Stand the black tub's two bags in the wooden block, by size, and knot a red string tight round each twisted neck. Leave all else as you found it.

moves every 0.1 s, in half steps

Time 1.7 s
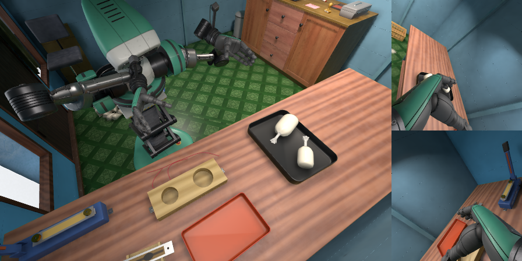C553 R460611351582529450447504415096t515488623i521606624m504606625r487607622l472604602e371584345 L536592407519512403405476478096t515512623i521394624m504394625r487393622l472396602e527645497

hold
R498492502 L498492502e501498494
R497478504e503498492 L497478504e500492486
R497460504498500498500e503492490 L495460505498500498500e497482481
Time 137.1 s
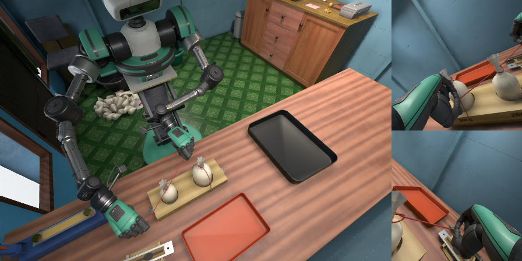C553 R448662274540590483568458440000t518539606i519550608m506545563r490543556l478542551e366615365 L480662336522590462433542561000t518460607i519450608m507455563r490457556l478459551e511634433

R492498489498502502500 L501498506502500498500
R492498489498502502500 L501500506502500498500
R492498489498502502500 L501500506502498498500
R494500489 L501500506502498498500
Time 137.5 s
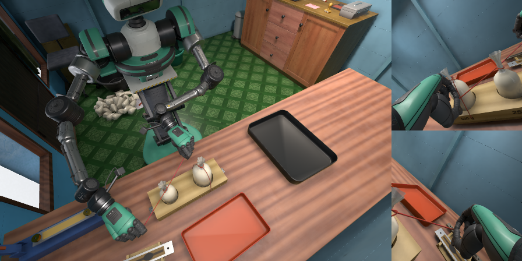C553 R446662272539590481568458440000t518539606i519550608m506545563r490543556l478542551e367615365 L480662337523590463433542561000t518460607i519450608m507455563r490457556l478459551e511634433

R493498491498500502500
R495498493
hold
R495498495500502500500 L503500505
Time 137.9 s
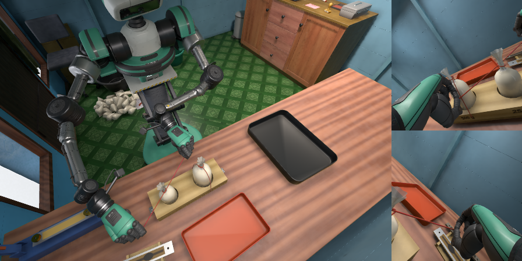C553 R446662271538590480568458441000t518539606i519550608m506545563r490543556l478542551e369616365 L480662337524590464433542561000t518460607i519450608m507455563r490457556l478459551e510634433

hold
hold
hold
R496502501t503517488i504485487m500500501r500500501 L500504498t502482488i503515488m500500501r500500501
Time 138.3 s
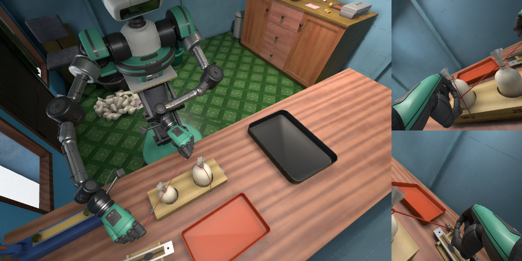C553 R446663271538590480568458440000t518539606i519550608m506545563r490543556l478542551e369616365 L480662338524590464433542561000t518460607i519450608m507455563r490457556l478459551e511634433

R499506506t501509494i501494494m500498503r500499502l501498502 L497508493t501492493i501506494m500501505r500501502l500501501
R503510509t500498499i499506499m500499506r500499505l500499505 L495510491t500503499i499494499m500502508r500501505l501502506
R506510511t500494500i498511500m500498508r500498505l500498505 L493510491t499507499i498490500m500500506r500502505l500502505
Rt499493501i496511500m500500506 Lt498508501i496490501m499500506l500501503
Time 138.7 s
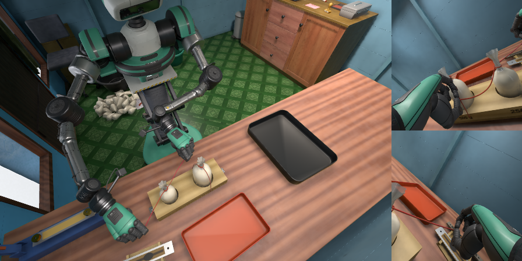C553 R446664272538590480568458440000t518538605i520555607m506543569r490542561l478540555e367616365 L479664336524590464433542561000t518462606i520444607m507457570r490458561l478461556e509635432

R501502504i498506501m500501505r500500502l500500502 L498502498t499505501i498494501m499500505r500500502l500500502
Rt500498500m500500502r500500502l501500502 Li499499500r500500502
Ri500499500m500501502r500500502 Ll501500502
R500500500r500500502l501500502 Lr500500502
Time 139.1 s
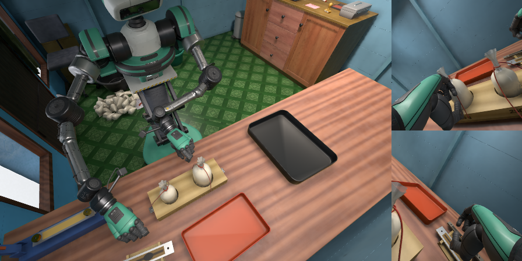C553 R447665273538590480568458440004t518533606i518561608m506543573r490541563l479539558e367616365 L479664336524590464433542561004t517467607i518439608m506457574r490459563l478461558e509635432

Rr500500502 Lr500500502l500500502
hold
Rr500499501l500500501 Lr500501501l500500501
R498490498r500499501 L502492502r500501501
R497480495 L503482507
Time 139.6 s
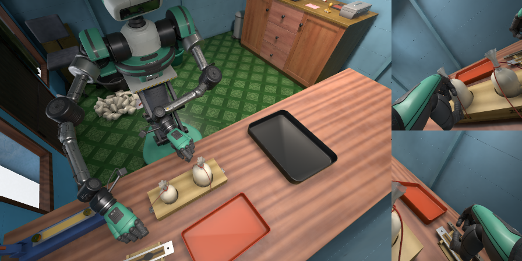C553 R447664272538590480568458440004t518533606i518561608m506544574r490540566l479539560e367616365 L479664336524590464433542561004t517467607i518439608m506457574r490460566l478461560e509635432

R492464497 L506466513500502500500e520486503
R490452502 L513456520500504500500e531482509
R485446518 L521450534500512502500
R480452539502502498500 L531454547499522504500
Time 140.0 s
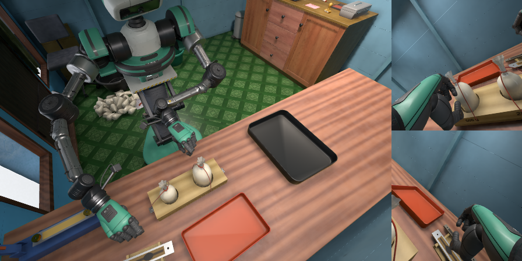C553 R444656273538590480568458440004t518533606i518561608m506544574r490540566l479539560e362611365 L482656340522590463435542564004t517467607i518439608m506457574r490460566l478461560e515632435

R474466565503502496500e416458522 L543464561497534504500
R471480585503502496500 L552476572497542506500
R471490597505502497500 L555486579497546508500e602478631
R471492601505500497500 L557490579497548508500e592464643
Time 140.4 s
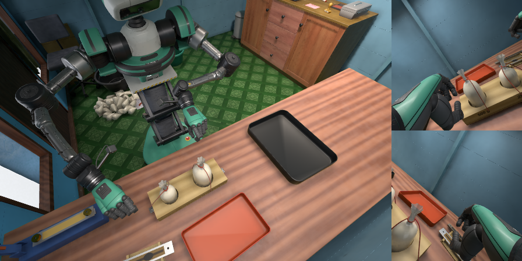C553 R439651289540590480566457438004t518533606i518561608m506544574r490540566l479539560e344603371 L491650354507590457454541579004t517467607i518439608m506457574r490460566l478461560e536629456

R471494601505500497500 L552490572497544506500e572456638
R471494599505502497500 L543492561497538506500e549454621
R471492597505502497500 L532494543497528506500
R471494597505502497500 L522496528499520504500
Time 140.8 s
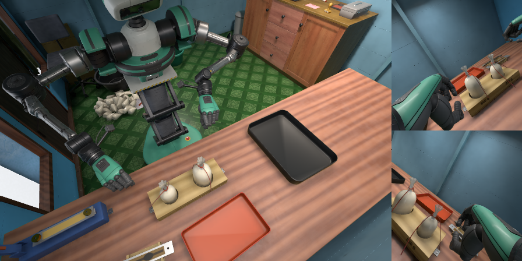C553 R432649310542589482563457436004t518533606i518561608m506544574r490540566l479539560e329600382 L500648366492589455476542587004t517467607i518439608m506457574r490460566l478461560e547620480

R475496587 L510498514500510502500
R477496575504500499500 L505498505
R484496556
R490498537502500500500
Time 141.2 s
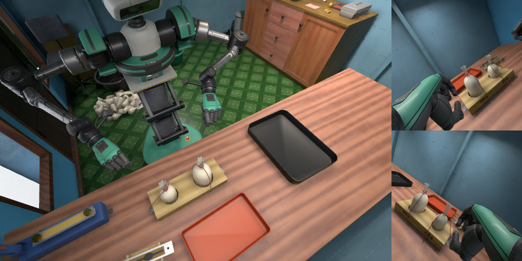C553 R427648326543589483562457434004t518533606i518561608m506544574r490540566l479539560e320600393 L501648368489589455479543588004t517467607i518439608m506457574r490460566l478461560e548619484

R495500518
R499500506
hold
hold
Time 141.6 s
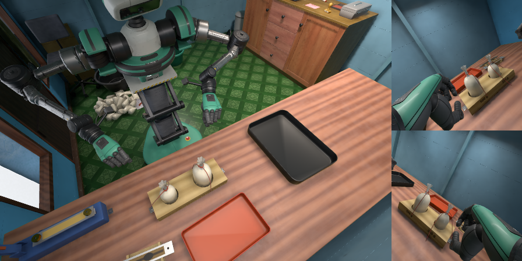C553 R427648329543589484562458434004t518533606i518561608m506544574r490540566l479539560e319599395 L501648368489589455479542588004t517467607i518439608m506457574r490460566l478461560e548619484

hold
hold
hold
hold
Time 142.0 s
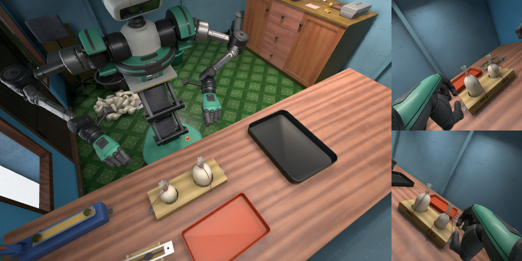C553 R427648329543589484562458434004t518533606i518561608m506544574r490540566l479539560e319599395 L501648368489589455479542588004t517467607i518439608m506457574r490460566l478461560e548619484

hold
hold
hold
hold
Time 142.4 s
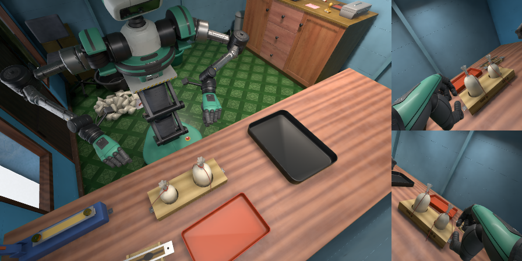C553 R427648329543589484562458434004t518533606i518561608m506544574r490540566l479539560e319599394 L501648368489589455479542588004t517467607i518439608m506457574r490460566l478461560e548619484

done
